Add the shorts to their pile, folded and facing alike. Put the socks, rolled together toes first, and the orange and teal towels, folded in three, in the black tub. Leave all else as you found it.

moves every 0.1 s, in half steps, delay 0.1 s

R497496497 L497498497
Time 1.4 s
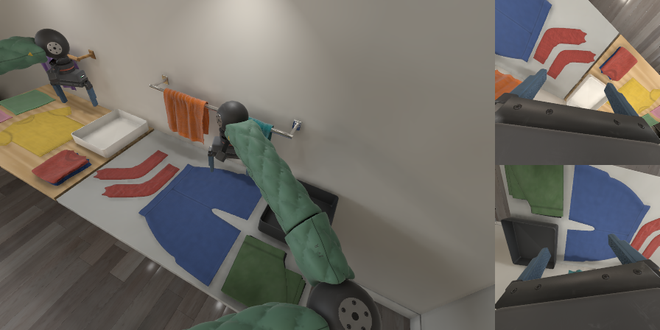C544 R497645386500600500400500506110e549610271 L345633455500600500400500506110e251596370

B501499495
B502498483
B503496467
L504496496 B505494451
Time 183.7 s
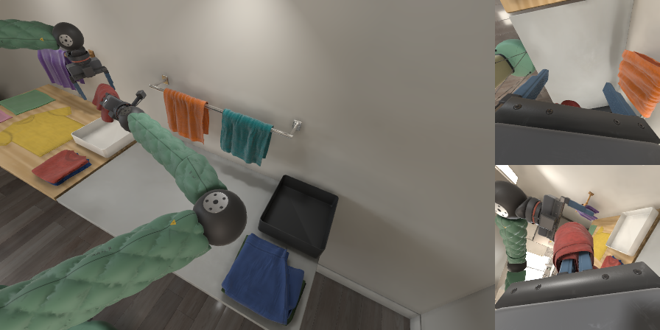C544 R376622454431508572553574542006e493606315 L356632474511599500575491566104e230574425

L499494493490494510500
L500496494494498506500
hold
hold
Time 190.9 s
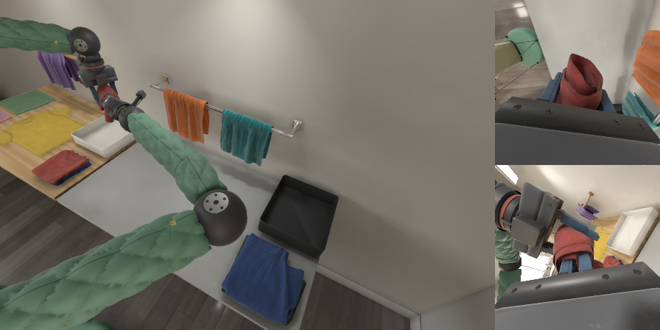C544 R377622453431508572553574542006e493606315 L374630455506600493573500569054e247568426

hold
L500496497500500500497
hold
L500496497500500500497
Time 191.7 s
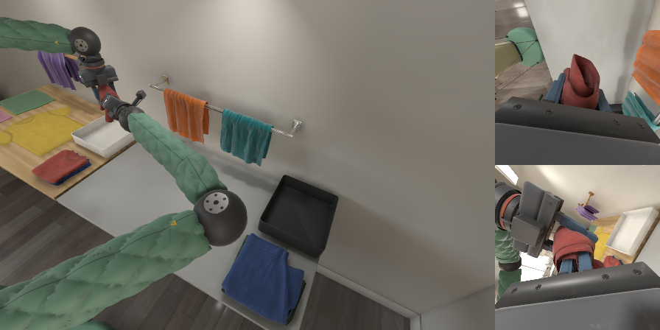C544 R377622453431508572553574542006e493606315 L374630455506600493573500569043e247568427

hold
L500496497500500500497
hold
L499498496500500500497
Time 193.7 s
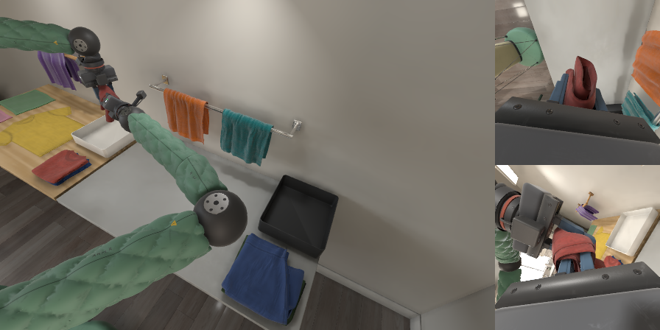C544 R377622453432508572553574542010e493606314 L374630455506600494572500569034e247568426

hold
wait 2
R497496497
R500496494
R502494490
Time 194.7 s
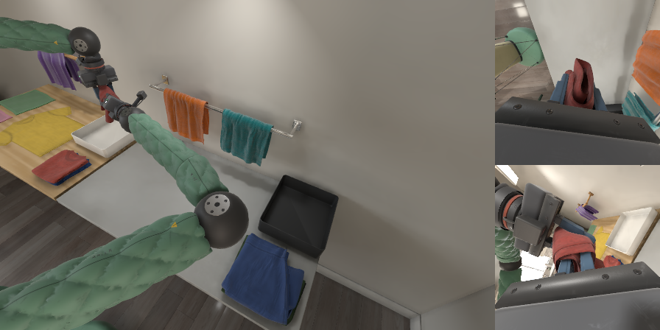C544 R378622452432508572553574542011e494606313 L374630455506600493573500569033e247568426

R509496486 L499498499500500500497
R507496487
R506496489 L500498497500500500497
R503494492
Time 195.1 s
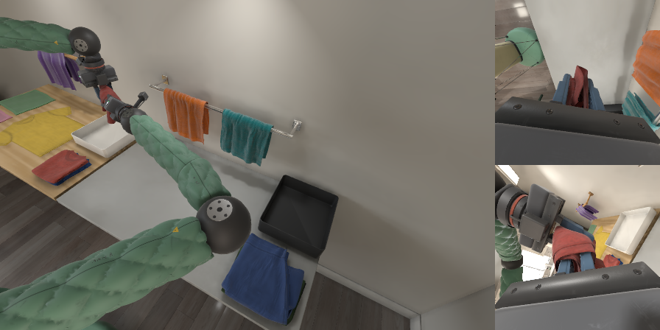C544 R380622450431508572553574542011e495606310 L374630455506600493573500569028e247568427

R502496493 L497496497500500500497
R500496494 L497496497e517502503
L499496499501500499497
hold
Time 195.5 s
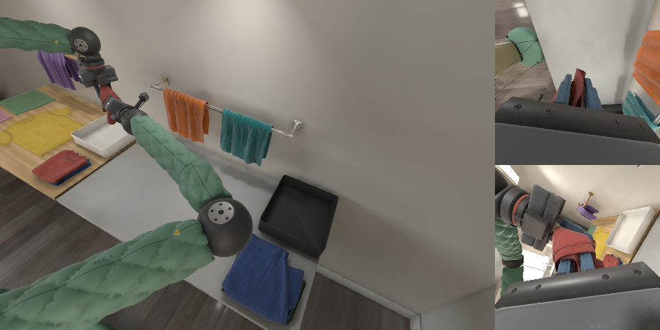C544 R381622449431508572553574542011e496606309 L374630455506600493573500569023e247567426

L499498499500500500497
hold
L499498499500500500497
hold
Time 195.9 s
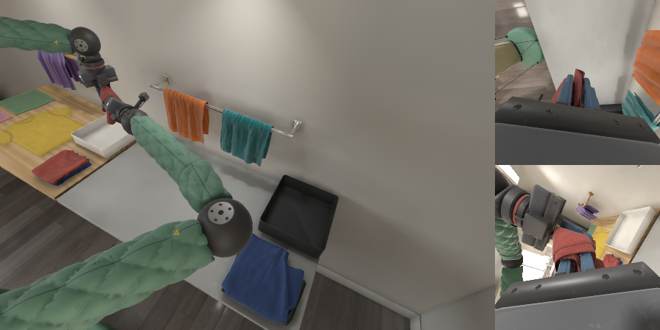C544 R381621449431508572553574542011e496606309 L374630455506600493573500569018e247567426

R496496499 L497496497500500500497
hold
L497496497500500500497
hold
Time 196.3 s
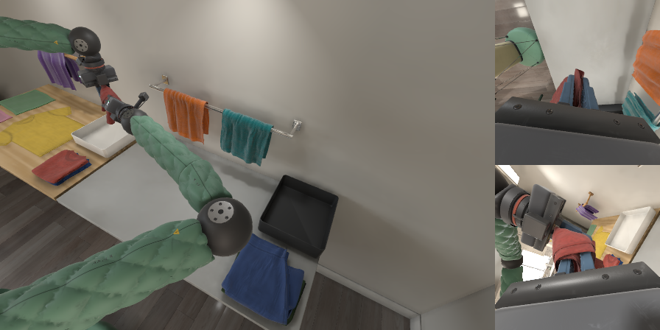C544 R380621449431508572553574542011e495606309 L374630455506600493573500569014e247567426

L500498497
hold
hold
hold
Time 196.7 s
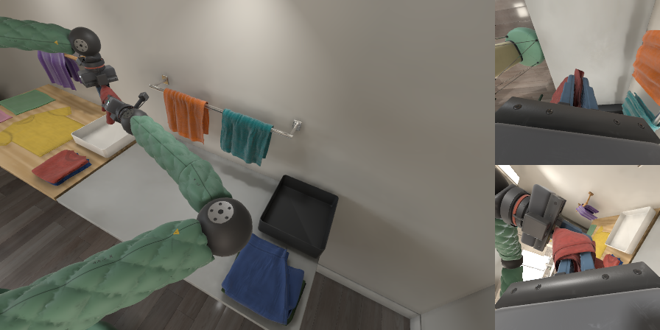C544 R380621449431508572553574542011e495606309 L374630455506600493573500569013e247567426

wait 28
R499496496
R500496494
R504496493
R506496492
R509496489
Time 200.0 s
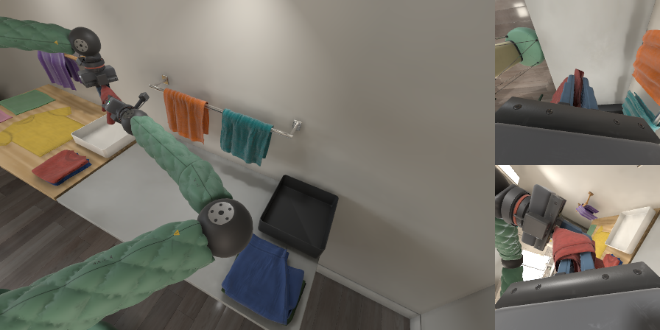C544 R381621448431508572553574542011e496606309 L374630455506600493573500569013e247567426

R507496487
R510496487 L497496500501500501497
R509496489
R506496492
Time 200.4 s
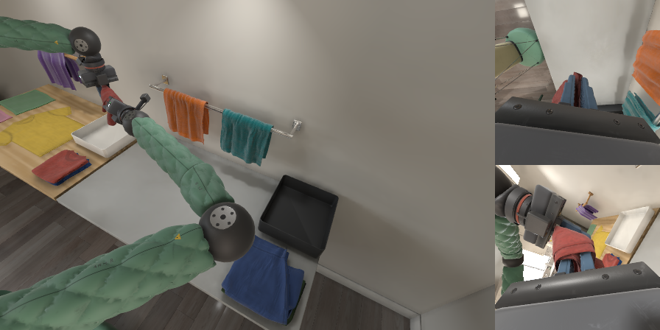C544 R383621447431508572553574542011e497606307 L374630455506600494573500569010e247567426

R502496493 L497498497501500499497
hold
hold
hold
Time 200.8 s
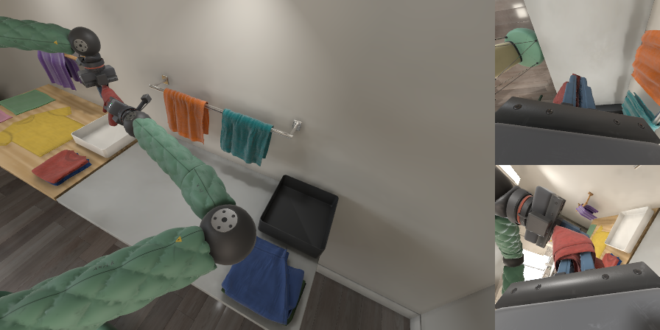C544 R383621446431508572553574542011e497607305 L374630455506600494573500569007e247567426

hold
L499498499
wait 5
L497498497500500500526
L497498497500500500540
L499498499499500501540
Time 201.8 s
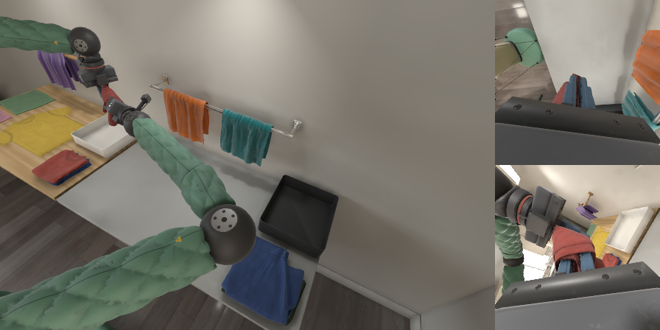C544 R383621446431508572553574542011e497607305 L374630454506600494573500569007e247567426

L499498499499500501540
L499496499500500500535
hold
L497496497
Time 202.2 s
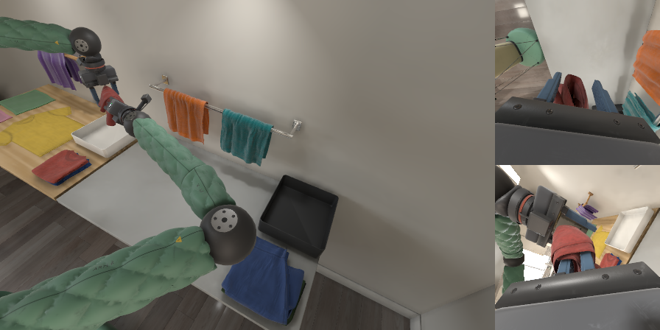C544 R384621446431508572553574542011e497607305 L374630455506600493573501569059e247567426

hold
hold
hold
L501496496
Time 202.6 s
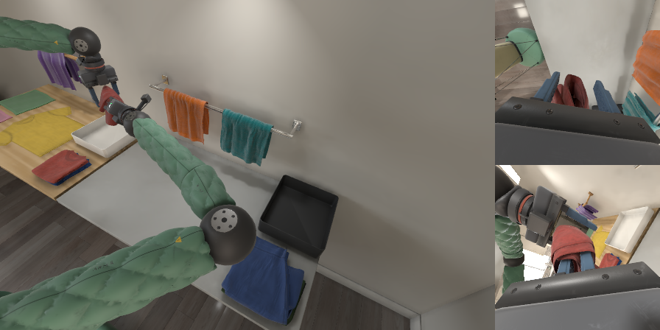C544 R383621446431508572553574542011e497607305 L374630455506600493573500569065e247567426

L504496493
L506496489
L509496486
L512494483
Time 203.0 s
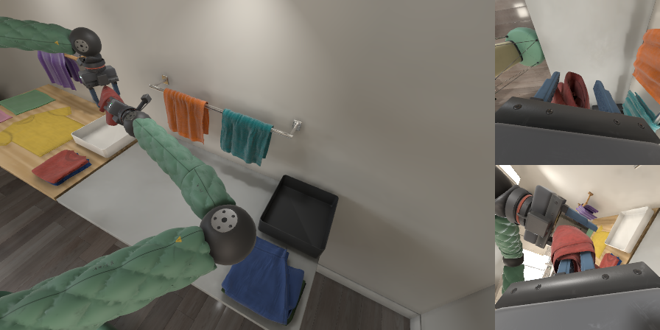C544 R383621446431508572553574542011e497607305 L375630453506600493573500569065e248567426

L513494482
L513494482
L512496483
L507496487
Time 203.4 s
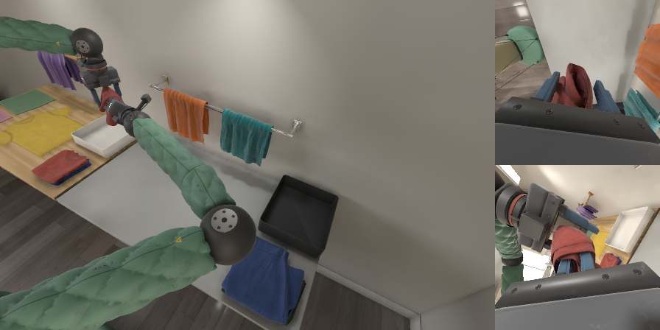C544 R383621446431508572553574542011e497607305 L378629450506600493573500569065e250566426

L503496492
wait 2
L499498499
hold
R499496499500500500496 L499498499501500499493
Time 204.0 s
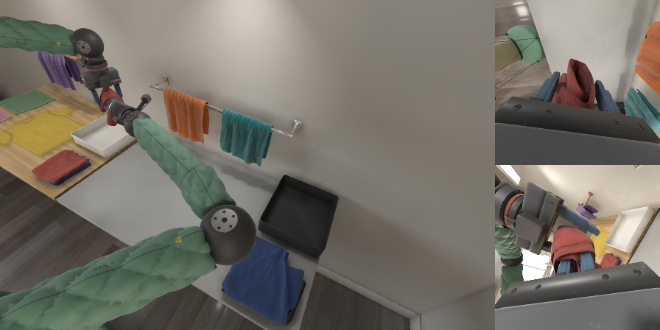C544 R383621446431508572553574542011e497607305 L379629449506600493573500569065e251565426

hold
L497496497500500500493
R497496497500500500497
L499496499500500500493
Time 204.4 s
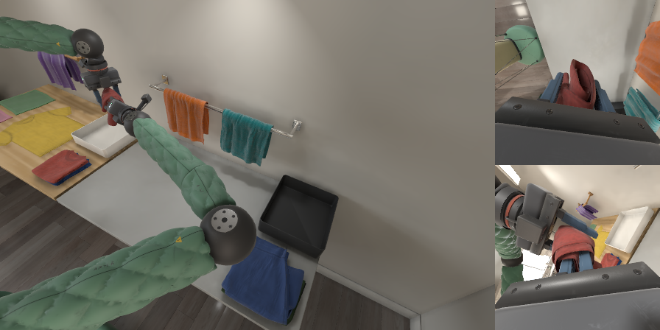C544 R384621446431508572553574542008e497607305 L379629449506600494573500569052e251566426

L499498499
L497498497500500500493
hold
L497496497500500500493
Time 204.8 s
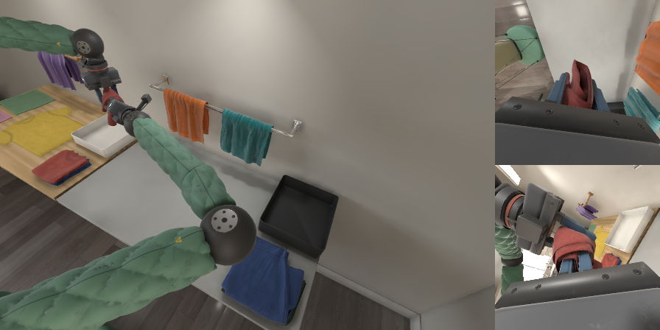C544 R384621446431508572553574542007e497607305 L379629449506600494573500569039e251566426

L499496499
L499496499500500500493
hold
L497498497501500499493
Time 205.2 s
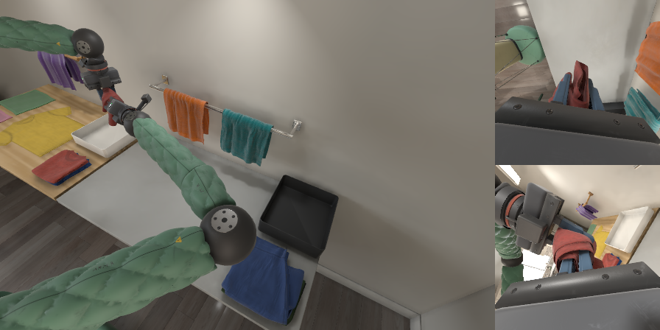C544 R384621446431508572553574542007e497607305 L379629449506600494573500569027e251566426

hold
L497496497500500500493
hold
hold
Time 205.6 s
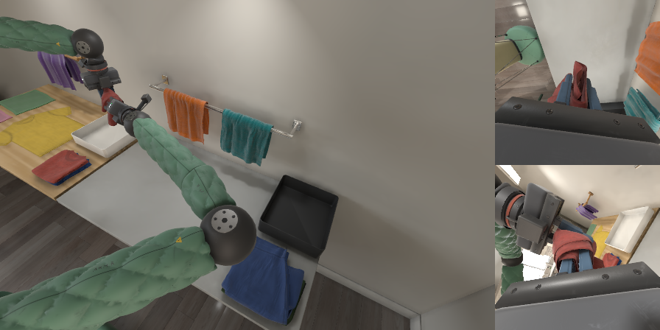C544 R384621446431508572553574542007e497607305 L379629449506600494573500568020e251566426

L500498497501498499493
R497498500
hold
L499496496499500499500
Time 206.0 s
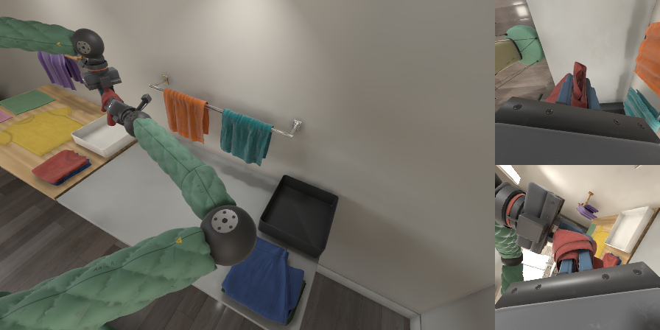C544 R384621446431508572553574542007e497607305 L379629449506600494572500569018e251565426

L499496496499500499493
L499496496500500500504
hold
L499496496501500499500
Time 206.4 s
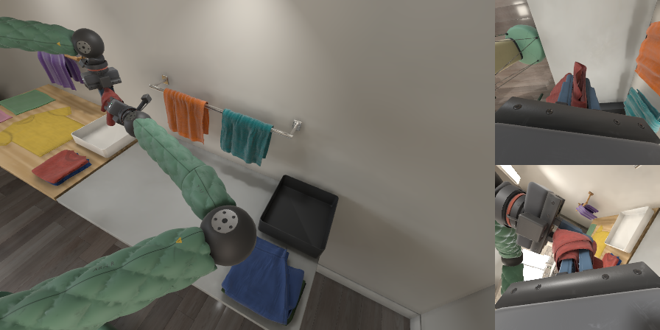C544 R384621446431508572553574542007e497607305 L379629449506600493573501569018e251566426

hold
hold
hold
hold
R497498500509500489500
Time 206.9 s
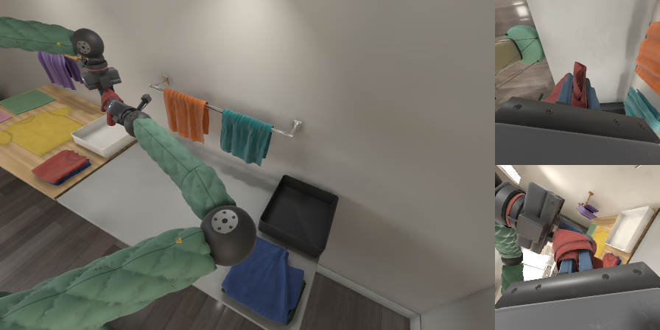C544 R384621446431508572553574542007e497607305 L379629449506600494573500569018e251566426

R497498500520498478500
R497496500529498469500
R497498500532498467500 L499496496500500500504
R497498500533496465500
